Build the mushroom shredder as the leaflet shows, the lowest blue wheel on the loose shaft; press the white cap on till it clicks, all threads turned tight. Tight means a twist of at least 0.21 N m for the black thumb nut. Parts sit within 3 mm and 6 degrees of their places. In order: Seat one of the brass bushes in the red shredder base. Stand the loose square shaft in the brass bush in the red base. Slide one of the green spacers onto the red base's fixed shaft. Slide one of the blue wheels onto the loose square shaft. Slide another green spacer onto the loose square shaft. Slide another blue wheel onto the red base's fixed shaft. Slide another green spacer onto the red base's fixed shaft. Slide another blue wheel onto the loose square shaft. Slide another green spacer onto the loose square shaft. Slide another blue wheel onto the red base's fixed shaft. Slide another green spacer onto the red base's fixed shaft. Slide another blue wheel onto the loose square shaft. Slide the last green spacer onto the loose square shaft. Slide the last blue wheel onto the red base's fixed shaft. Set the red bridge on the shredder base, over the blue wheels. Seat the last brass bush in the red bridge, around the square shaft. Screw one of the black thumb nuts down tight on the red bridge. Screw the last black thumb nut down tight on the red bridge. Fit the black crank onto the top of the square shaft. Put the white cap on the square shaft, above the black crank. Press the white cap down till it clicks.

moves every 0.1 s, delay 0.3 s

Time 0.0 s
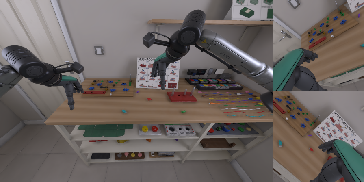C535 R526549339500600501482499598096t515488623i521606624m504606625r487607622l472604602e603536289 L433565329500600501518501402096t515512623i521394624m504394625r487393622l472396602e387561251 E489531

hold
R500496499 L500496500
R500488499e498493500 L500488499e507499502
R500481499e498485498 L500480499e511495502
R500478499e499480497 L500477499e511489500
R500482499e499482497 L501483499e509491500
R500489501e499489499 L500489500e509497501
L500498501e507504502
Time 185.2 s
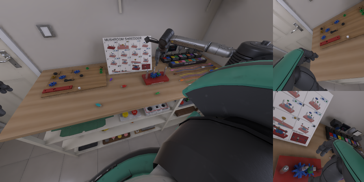C548 R542588404499600500517500598063t515507624i523585625m506586625r490540567l479539559e593534315 L391561293500600501560501420096t515512623i521394624m504394625r487393622l472396602e390563206 E463546

B504502507
B509505518
B515508531
R496500501499499499500 B521512543
B526515553
R496500501500500499500 B530518561
B533519567
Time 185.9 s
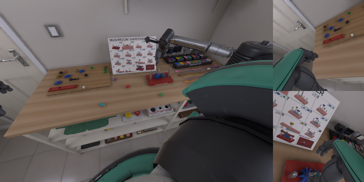C548 R541588404499600500518500598063t515507624i523585625m506586625r490540567l479539559e592534315 L391560293499600501560501420096t515512623i521394624m504394625r487393622l472396602e388563207 E463546

B535521573
B536522576
B536523577
B536522575
R500498498 B535521572
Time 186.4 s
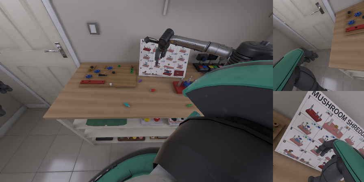C548 R541588404500600500517500599063t515507624i523585625m506586625r490540567l479539559e593534315 L391560293500600501560501420096t515512623i521394624m504394625r487393622l472396602e389563206 E463546

B532519567
B528517560
B524514551
B520511540
B514508529
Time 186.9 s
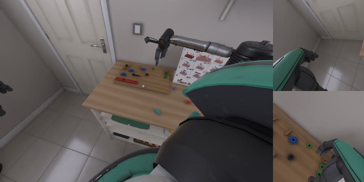C548 R542588403500600499517501599063t515507624i523585625m506586625r490540567l479539559e594534314 L391561293500600501560500420096t515512623i521394624m504394625r487393622l472396602e390563206 E463546

B508504516
hold
hold
hold
hold
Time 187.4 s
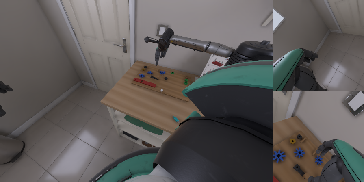C548 R542588403500600500517500599063t515507624i523585625m506586625r490540567l479539559e594534314 L391561293500600501560500420096t515512623i521394624m504394625r487393622l472396602e391563206 E463546

hold
R508505504500503500500t500503500i500498500m500498500
R521512509500506500500t500506500i500493500m500493500
R532517512500509500500t500506500i500490500m500490500
R537520514500510500500t500505500i500495500m500495500
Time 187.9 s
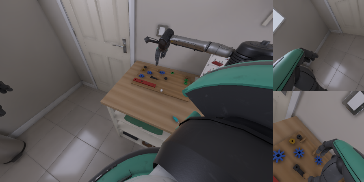C548 R542588404500600500517500599063t515507624i523585625m506586625r490540567l479539559e593534315 L391561293500600501560501420096t515512623i521394624m504394625r487393622l472396602e389563206 E463546

R539522516500511500500t500504500i500496500m500496500
R539522516501512500500t500504500
R540521516501512499500t500499500i501500500m500499500
R540520517500512499500t500503500i500498500m500498500r500500498l500500499
R541519517500512500500t500502500i500499500m501499500r500500499l500500501
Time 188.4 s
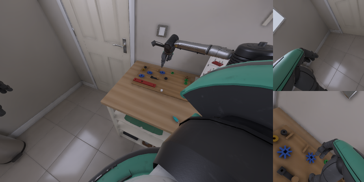C548 R558597410500600499533501595047t515515624i523577625m506577625r490540567l479539559e593536315 L391560293500600501560501420096t515512623i521394624m504394625r487393622l472396602e389563206 E463546

R540519516501511500500t500503500i500498500m500499500l500501500
R537522514501510500500i500501500l500500501
R530525512500509499500i500501500
R519524508500506499500
R508521504501503500500
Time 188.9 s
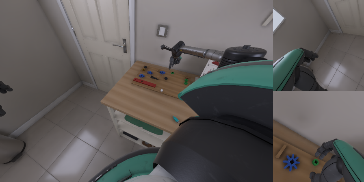C548 R580608419500600500552500585042t515518624i524575625m506575625r490540566l479539560e589539318 L391561293500600501560501420096t515512623i521394624m504394625r487393622l472396602e390563206 E463546

R502512501
hold
hold
R500500500
R500500500
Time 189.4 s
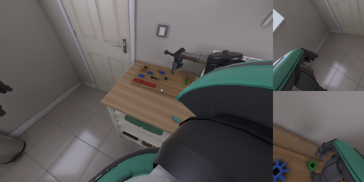C548 R590619423500600500560500580042t515518624i524575625m506575625r490540566l478539560e582545322 L391561293500600501560500420096t515512623i521394624m504394625r487393622l472396602e390563206 E463546

hold
R500502500
R501504500
R502505499
R502505499500500499500
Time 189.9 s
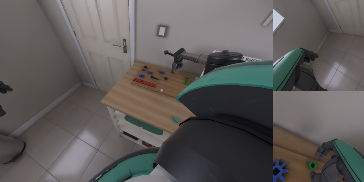C548 R590620423500600500560500580042t515518624i524575625m506575625r490540566l478539560e582545322 L391561293500600501560501420096t515512623i521394624m504394625r487393622l472396602e390563206 E463546

R501505500
R500505500
R501505500
R500505500
R500505500
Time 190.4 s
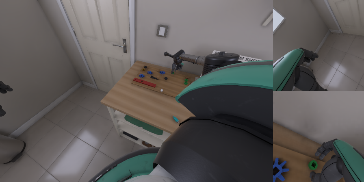C548 R590623423501600500560499580042t515518624i524575625m506575625r490540566l478539560e581546322 L391561293500600501560501420096t515512623i521394624m504394625r487393622l472396602e390563206 E463546

R500505500
R500506500
R500506500
R500499499m501501500
hold
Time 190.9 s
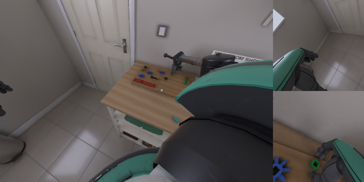C548 R590625423501600500560499580041t515518624i524575625m506575625r490540566l478539560e579548323 L391561293500600501560501420096t515512623i521394624m504394625r487393622l472396602e390563206 E463546

hold
hold
hold
hold
Rt500503500i500496500m500497500
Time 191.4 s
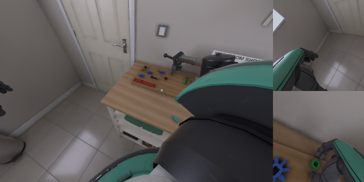C548 R590625423501600500560500580042t515518624i524575625m507575625r490540566l478539560e579548323 L391561293500600501560500420096t515512623i521394624m504394625r487393622l472396602e389563206 E463546

Rt500508500i500491500m500492500
Rt500511500i500488500m500488500
Rt500510500i500488500m500488500
Rt500509500i500499500m500495500
Rt500498500i500496499m499500500
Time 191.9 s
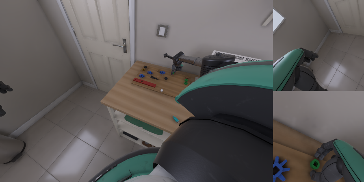C548 R590625423501600500560499580031t515523624i524569626m507570625r490540566l478539560e579548323 L391561293500600501560501420096t515512623i521394624m504394625r487393622l472396602e390563206 E463546

Rt500502499i499494498m499498499l501500499
Rt500505498i499493498m500496498r500500497l501500497
Rt501507498i499496499m500497499
Rt501508498i499496499r500500497l501500497
Rr500500497l501500497
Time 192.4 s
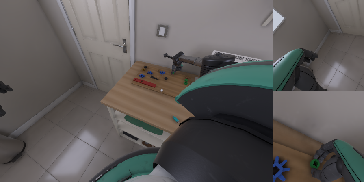C548 R590625423501600500560499580020t515528624i524564626m506562625r490540566l479539559e579548323 L391561293500600501560501420096t515512623i521394624m504394625r487393622l472396602e390563206 E463546

Rm500497499
Ri500495499r500500497l500500498
R500497500l500501498
R500486499r500501498
R497474498500498501500t501508498i499495499r500501498l500501498
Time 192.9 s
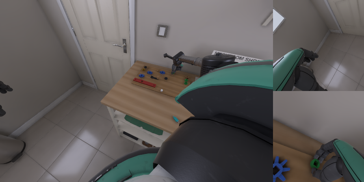C548 R590625423501600500560499580019t515529624i524564626m506562625r490540561l479539555e579548323 L391561293500600501560501420096t515512623i521394624m504394625r487393622l472396602e390563206 E463546

R487467495499493501500
R476467491499488501500
R468473487500485500500r499501499l500501499
R464480486500483500500
R462483486500482500500
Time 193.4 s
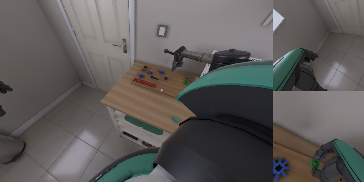C548 R586614421500600500555500584019t515529624i524564626m506562625r491540558l479540552e585543320 L391561293500600501560500420096t515512623i521394624m504394625r487393622l472396602e389563206 E463546

R462484486500482501500r500502499
R462484486500483501500
R463483486500483500500
R463483486499482500500
R462484485499482501500
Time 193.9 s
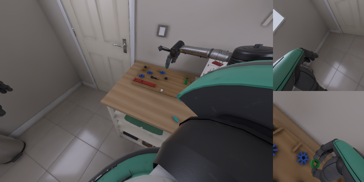C548 R567604414500600500526500597019t515529624i524564626m506562625r490542556l478541551e594537314 L391561293500600501560500420096t515512623i521394624m504394625r487393622l472396602e390563206 E463546

R463484485500483501500
R465484486500483500500
R470486489500486500500
R477489492500489501500
R488495495t502508499
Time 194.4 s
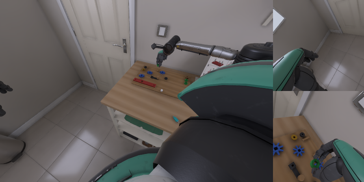C548 R546595406500600500493500600019t515529624i524564626m506562625r490543556l478541551e596535312 L391561293500600501560500420096t515512623i521394624m504394625r487393622l472396602e390563206 E463546

R497499498499498500500
hold
hold
B499500499
B496498494
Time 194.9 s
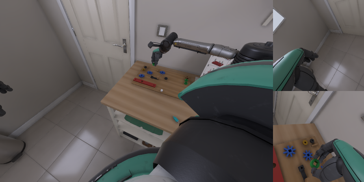C548 R538591403500600499480501598019t516529624i524564626m506562625r490543556l478541551e595534313 L391561293500600501560501420096t515512623i521394624m504394625r487393622l472396602e390563206 E463546

B491494485
B484489474
B477486464
B472483455
B467480448
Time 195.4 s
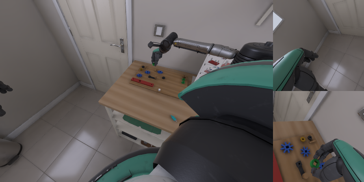C548 R539591403501600499480501598019t516529625i524564626m506562625r490543556l478541551e595534314 L391561293500600501560500420096t515512623i521394624m504394625r487393622l472396602e390563205 E463546

B463477441
R500499499 B459476436
B457475432
B455475430
B455474429
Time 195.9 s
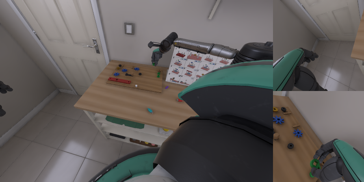C548 R539592403500600499480501598019t516529625i524564626m506562625r490543556l478541551e591534316 L391561293500600500560500420096t515512623i521394624m504394625r487393622l472396602e388563204 E463546

B456474430
B457475433
B460477438
B464479443
B469481450
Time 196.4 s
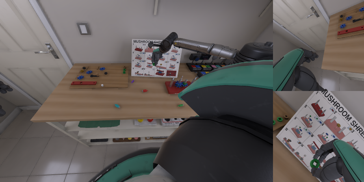C548 R538592403500600499480501598019t516529625i524564626m506562625r490543556l478541551e590534316 L391560293500600500560500420096t515512623i521394624m504394625r487393622l472396602e387563204 E463546

B474484458
B479487467
B485491476
B492495487
hold
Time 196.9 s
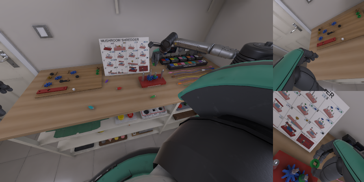C548 R538591403500600499480500598019t516529625i524564626m506562625r490543556l478541551e592535315 L391560293500600501560501420096t515512623i521394624m504394625r487393622l472396602e388563205 E463546

hold
hold
hold
hold
hold
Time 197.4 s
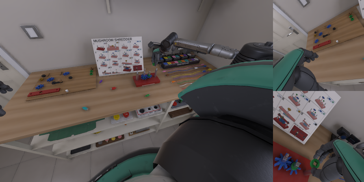C548 R538591403500600499480501598019t516529625i524564626m506562625r490543556l478541551e596534313 L391561293500600501560500420096t515512623i521394624m504394625r487393622l472396602e390563206 E463546

hold
hold
hold
hold
R493500497500497500500
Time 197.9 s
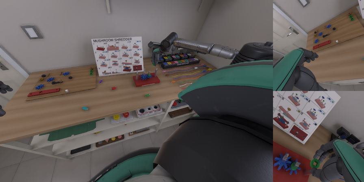C548 R538591403500600499480501598019t516529625i524564626m506562625r490543556l478541551e595535313 L391560293500600501560501420096t515512623i521394624m504394625r487393622l472396602e389563206 E463546

R484500494500493500500t500508498i499495499
R476499491501489500500
R471498490501487500500
R470497490500486501500
R473497490500487501500
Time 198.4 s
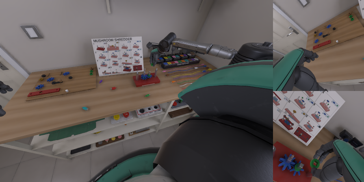C548 R534592401500600500473500596019t515529624i524564626m506562625r490543556l478541551e594535313 L391560293500600501560501420096t515512623i521394624m504394625r487393622l472396602e389563206 E463546

R481504493500492500500
R491511497500496500500
R497510499
hold
hold
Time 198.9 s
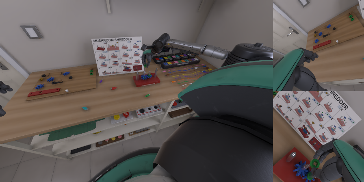C548 R521592397500600500454500589019t515529624i524564626m506562625r490543556l478541551e592536316 L391561293500600501560501420096t515512623i521394624m504394625r487393622l472396602e390563206 E463546

hold
R500500500500501500500
R500502501500502500500
R500505501500502500500
R500507501500502500500
R500512500500502500500t502508498
R501517500
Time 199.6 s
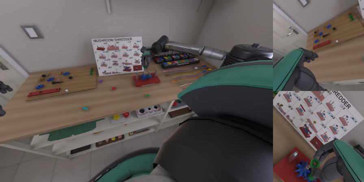C548 R520594397500600500455500589019t515529624i524564626m506562625r490543556l478541551e591537316 L391561293500600501560501420096t515512623i521394624m504394625r487393622l472396602e390563206 E463546

R501518500
R500516500
R500512500
R500508500
R500504500
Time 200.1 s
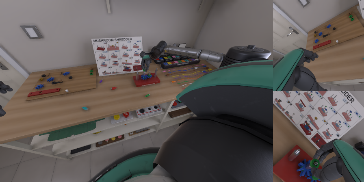C548 R520602397500600500457500590019t516529624i524565626m506562625r490543556l478541551e590539317 L391561293500600501560501420096t515512623i521394624m504394625r487393622l472396602e390563206 E463546

hold
R500500500
hold
R500501500
R500505499t500508498
R500510499500499499500
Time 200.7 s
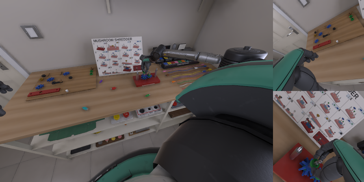C548 R520606397500600500457500590019t516529624i524565626m506562625r490543556l478541551e590540317 L391561293500600501560501420096t515512623i521394624m504394625r487393622l472396602e390563206 E463546

R500514500
R500515500
R501509500
hold
R500500500
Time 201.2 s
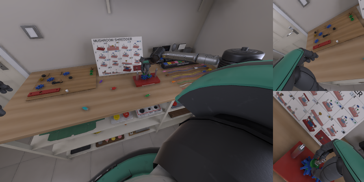C548 R520610397501600500456500590019t515529624i524565626m506562625r490543556l478541551e589541318 L391561293500600501560501420096t515512623i521394624m504394625r487393622l472396602e390563206 E463546

hold
Rt501506498i499496499
R500499500t500502500i500499500m500499500
R500498500t500499500i500501500m500501500
R500497500t500499500i500501500m500502500
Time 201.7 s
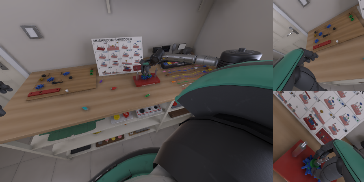C548 R521612397500600500456500590019t515529624i524565626m506562625r490543556l478541551e589541318 L391561293500600501560501420096t515512623i521394624m504394625r487393622l472396602e390563206 E463546

R500494500t500498500i500502500m500502500
R500485499t500498500i500503500m500503500
R500474499t500495500i500507500m500506500r500499501l500499501
R497461501500501501500t500490500i499510499m500511500r500498504l500499504
R491455502500504501500t500486500i499513499m500515500l500499503
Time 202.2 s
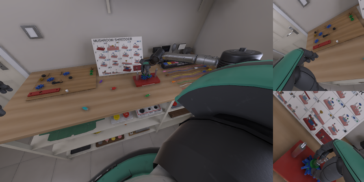C548 R520611397500600500456500590023t515527624i524566626m506564625r490543556l478541551e589541318 L391561293500600501560501420096t515512623i521394624m504394625r487393622l472396602e390563206 E463546

R475473506500510500500t500486500i500513499m500515500r500499507l501499506
R461497511500515500500t500491500i500508500
R459509512500515500500r500500504l501499504e463511522
R467511510500512499500r500500502
R482506505500507499500l500500501
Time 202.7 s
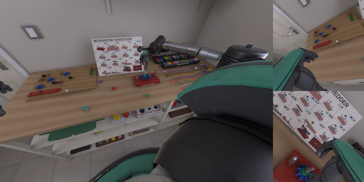C548 R515594399500600500463499593053t515513625i524581625m506580625r490541561l478540555e587539319 L391560293500600501560501420096t515512623i521394624m504394625r487393622l472396602e389563207 E463546

R495502501500503500500
hold
hold
hold
B503502504
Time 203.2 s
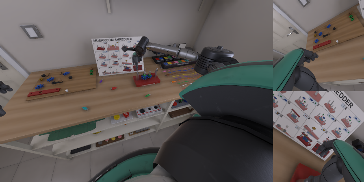C548 R502598403500600500480500598061t515508625i524585626m506585625r490540565l479539559e574543326 L391561293500600501560500420096t515512623i521394624m504394625r487393622l472396602e390563206 E463546

B508506510
B514511518
B519515525
B524519531
R497500500 B528523536
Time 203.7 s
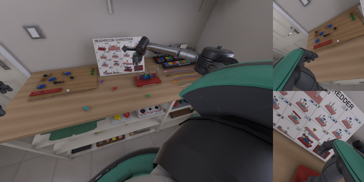C548 R502597403499600500480500598061t515508625i524585626m506585625r490540566l479539560e573543327 L391560293500600501560501420096t515512623i521394624m504394625r487393622l472396602e388563206 E463546

B531527541
B534529546
B536531549
B537532550
B538532551
